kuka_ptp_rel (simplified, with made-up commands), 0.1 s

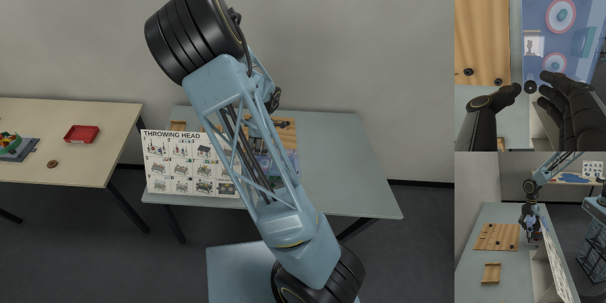R joints -40 41 -52 120 50 44 149, 610 -13 972, -1 0 -100, -97 24 1, 34, tips 0 -30 176, 30 27 178, 0 27 178, -30 27 178. Torso joints 569. Base. Camera 15 194 1714, 61 -8 -79, -12 -99 0

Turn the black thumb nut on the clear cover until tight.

PTP_REL {A1 1.64, A2 -1.58, A3 2.33, A4 0.37, A5 -2.06, A6 -1.76, A7 -8.97}
GRIP(34.1)
